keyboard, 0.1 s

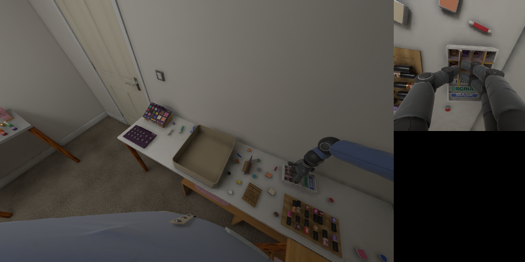R 662 895 350, 11 99 -1, 41 -4 91, 0, tips 0 -10 176, 15 11 178, -15 11 177. Base. Camera 967, 0 76 65, 100 1 0

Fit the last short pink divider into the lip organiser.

> d1 f1 i1 j1
